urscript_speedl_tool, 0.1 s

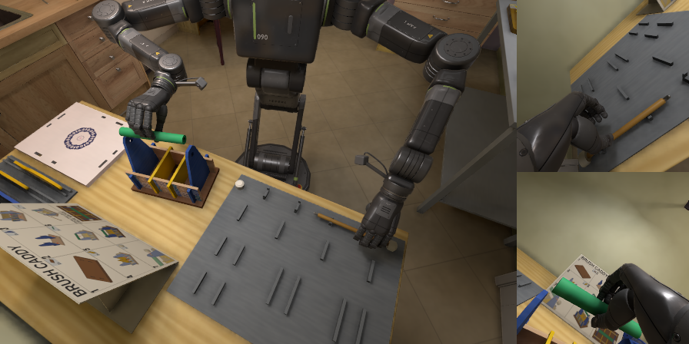R -296 479 443, -18 71 -68, -19 -71 -68, 20, tips 9 7 125, 20 41 115, 5 43 111, -10 43 111, -24 50 106. L 279 655 252, -2 100 -3, 51 3 86, 30, tips 15 -24 125, 21 -69 125, 4 -69 126, -12 -70 122, -27 -72 109. Base. Camera 720, -1 82 57, 100 1 0

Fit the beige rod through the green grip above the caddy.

speedl(in_tool([0.000, 0.000, 0.000, 0.00, 0.00, 0.00]), a=5) # right
rq_move(241) # right
set_thumb([0.000, 0.000, 0.000]) # right
set_index([0.000, 0.000, 0.000]) # right
set_middle([0.000, 0.000, 0.000]) # right
set_ring([0.000, 0.000, 0.000]) # right
set_little([0.000, 0.000, 0.000]) # right
speedl(in_tool([-0.003, -0.007, -0.003, 0.00, 0.00, 0.00]), a=5) # left
rq_move(175) # left
set_thumb([0.000, 0.000, 0.000]) # left
set_index([0.000, 0.000, 0.000]) # left
set_middle([0.000, 0.000, 0.000]) # left
set_ring([0.000, 0.000, 0.000]) # left
set_little([0.000, 0.000, 0.000]) # left
set_base([0.000, 0.000, 0.00])
